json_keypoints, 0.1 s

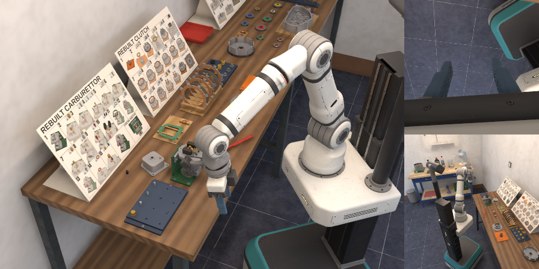R 504 222 1046, -16 9 -98, -47 -88 0, 55. Base. Camera 838 1106 2119, -22 -72 -66, -96 28 0
{"arm": {"points": [524.1, 211.2, 1163.6, 521.9, 254.7, 1045.8, 487.0, 188.9, 1045.7]}, "base": [0.0, 0.0, 0.000]}

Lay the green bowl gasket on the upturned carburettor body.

{"arm": {"points": [523.1, 212.1, 1164.0, 521.0, 255.5, 1046.1, 486.0, 189.7, 1046.1]}, "base": [1.9, 3.4, -0.114]}
